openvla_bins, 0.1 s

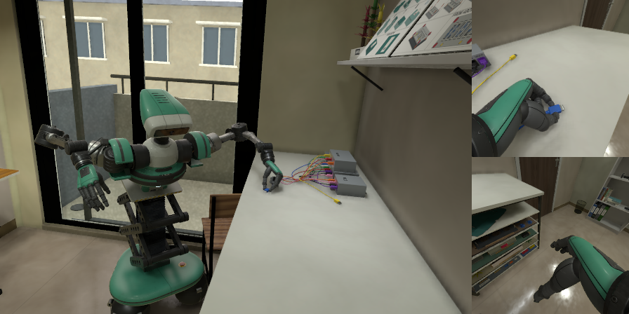R -476 150 1156, 40 83 39, 27 30 -91, 96, tips 15 -12 123, 21 106 124, 4 106 125, -13 107 122, -28 104 102. L 151 146 1460, -37 90 -21, -81 -20 55, 6, tips 17 -31 124, 16 -59 125, 7 -44 67, -10 -40 60, -21 -40 54. Base. Camera 568, 5 -96 -29

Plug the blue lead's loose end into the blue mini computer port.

128 128 128 128 128 128 255 128 128 128 128 128 128 128 128 128 128 128 128 128 128 128 128 128 128 128 128 128 0 128 128 128 128 128 128 128 128 128 128 128 128 128 128 128 128 128 128
